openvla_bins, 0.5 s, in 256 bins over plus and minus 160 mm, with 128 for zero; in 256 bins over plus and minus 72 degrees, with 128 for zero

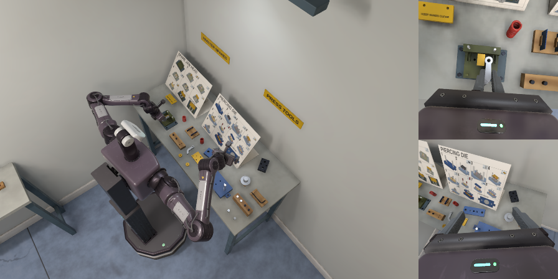R 102 78 1573, 29 -14 95, 89 39 -22, 110. L -321 -148 2043, 30 27 91, 62 67 -40, 14. Base. Camera 2591, 1 -52 -85

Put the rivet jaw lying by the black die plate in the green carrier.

128 128 128 128 128 128 255 130 131 133 129 128 126 0 128 128 128
